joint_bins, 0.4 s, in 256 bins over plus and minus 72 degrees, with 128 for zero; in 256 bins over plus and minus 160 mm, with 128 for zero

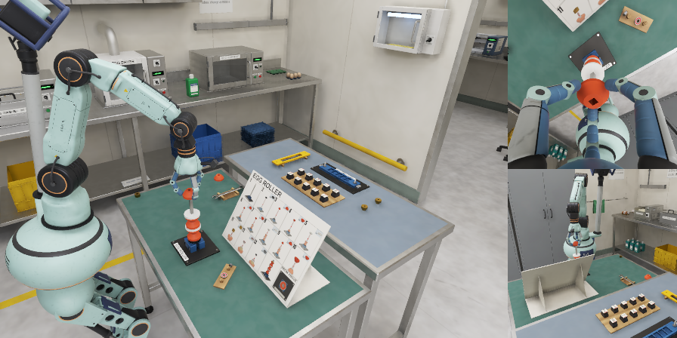R joints 35 6 113 6 53 117, 329 -228 257, 1 0 -100, -91 -42 -1, 46, tips 0 -28 146, 26 15 146, -30 18 146. Torso joints 262. Base. Camera -50 -1179 902, 49 72 -48, 83 -56 1

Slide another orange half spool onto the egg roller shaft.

128 129 129 128 125 128 56 128 128 128 128 128 128 128 128 128 128 128 128 128
